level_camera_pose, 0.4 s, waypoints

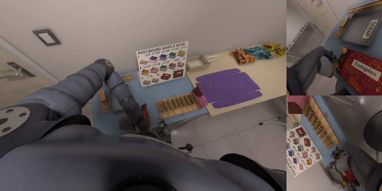R 109 610 130, -37 -3 93, 38 91 18, 16, tips 15 32 125, 24 62 125, 7 63 126, -9 40 66, -21 39 59. L -100 656 124, 0 100 0, 96 0 -27, 18, tips 16 -29 125, 24 -61 126, 6 -63 125, -10 -40 58, -21 -38 54. Base. Head 13 63. Camera 735, 0 89 45, 100 0 0
R527652283463497593538591518016t500500500i500500500m500500500r500500500l500500500 L475664281500600500596500473018t500500500i500500500m500500500r500500500l500500500 B500500500 E500500

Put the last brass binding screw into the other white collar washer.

L475664281500600500596500473026t500505500i500495500m500495500
